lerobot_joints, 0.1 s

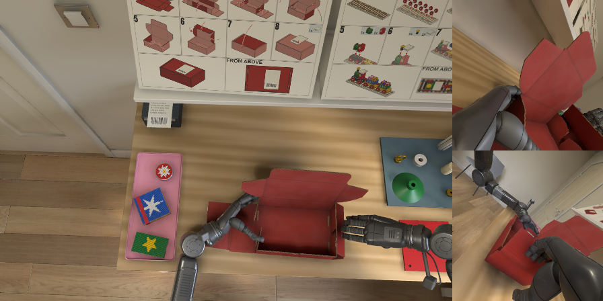R joints 71 44 -59 83 115 -66 -68, 544 -134 106, 12 31 -94, -3 95 31, 64, tips 15 7 125, 21 86 125, 4 87 125, -12 87 122, -27 88 110. L joints 23 18 -4 85 95 -51 12, 565 130 61, 4 -99 -10, -100 -4 -2, 96, tips 30 20 118, 21 -114 119, 4 -113 121, -12 -108 121, -28 -106 101. Torso joints 207. Base. Camera 369 202 1163, 33 6 -94, 16 -99 -1
{"right_j1.pos": 71.2, "right_j2.pos": 43.8, "right_j3.pos": -59.3, "right_j4.pos": 82.7, "right_j5.pos": 115.3, "right_j6.pos": -65.8, "right_j7.pos": -68.0, "right_grip.pos": 67, "right_thumb_x.pos": 15.2, "right_thumb_y.pos": 7.4, "right_thumb_z.pos": 124.6, "right_index_x.pos": 21.0, "right_index_y.pos": 86.3, "right_index_z.pos": 124.7, "right_middle_x.pos": 4.2, "right_middle_y.pos": 87.0, "right_middle_z.pos": 125.1, "right_ring_x.pos": -12.1, "right_ring_y.pos": 87.3, "right_ring_z.pos": 121.8, "right_little_x.pos": -26.8, "right_little_y.pos": 87.7, "right_little_z.pos": 109.6, "left_j1.pos": 23.3, "left_j2.pos": 18.3, "left_j3.pos": -3.5, "left_j4.pos": 85.3, "left_j5.pos": 95.3, "left_j6.pos": -50.6, "left_j7.pos": 12.3, "left_grip.pos": 100, "left_thumb_x.pos": 30.2, "left_thumb_y.pos": 20.4, "left_thumb_z.pos": 118.0, "left_index_x.pos": 20.9, "left_index_y.pos": -114.3, "left_index_z.pos": 119.2, "left_middle_x.pos": 3.9, "left_middle_y.pos": -113.4, "left_middle_z.pos": 121.2, "left_ring_x.pos": -12.2, "left_ring_y.pos": -108.4, "left_ring_z.pos": 120.6, "left_little_x.pos": -28.3, "left_little_y.pos": -105.9, "left_little_z.pos": 101.3, "t1.pos": 207.4, "forward.pos": 0.0, "left.pos": 0.0, "turn_left.pos": 0.0}

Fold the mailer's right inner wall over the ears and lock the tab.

{"right_j1.pos": 71.3, "right_j2.pos": 43.7, "right_j3.pos": -59.3, "right_j4.pos": 82.6, "right_j5.pos": 115.3, "right_j6.pos": -65.8, "right_j7.pos": -68.0, "right_grip.pos": 68, "right_thumb_x.pos": 15.4, "right_thumb_y.pos": 7.1, "right_thumb_z.pos": 124.6, "right_index_x.pos": 20.9, "right_index_y.pos": 88.6, "right_index_z.pos": 124.7, "right_middle_x.pos": 4.2, "right_middle_y.pos": 87.2, "right_middle_z.pos": 125.1, "right_ring_x.pos": -12.1, "right_ring_y.pos": 87.1, "right_ring_z.pos": 121.7, "right_little_x.pos": -27.3, "right_little_y.pos": 89.5, "right_little_z.pos": 109.0, "left_j1.pos": 23.1, "left_j2.pos": 17.8, "left_j3.pos": -3.2, "left_j4.pos": 84.7, "left_j5.pos": 95.9, "left_j6.pos": -50.9, "left_j7.pos": 9.9, "left_grip.pos": 100, "left_thumb_x.pos": 15.0, "left_thumb_y.pos": 21.6, "left_thumb_z.pos": 117.3, "left_index_x.pos": 21.3, "left_index_y.pos": -113.3, "left_index_z.pos": 119.6, "left_middle_x.pos": 3.8, "left_middle_y.pos": -113.3, "left_middle_z.pos": 121.3, "left_ring_x.pos": -12.3, "left_ring_y.pos": -108.5, "left_ring_z.pos": 120.6, "left_little_x.pos": -28.3, "left_little_y.pos": -105.9, "left_little_z.pos": 101.5, "t1.pos": 207.1, "forward.pos": 0.0, "left.pos": 0.1, "turn_left.pos": 0.0}
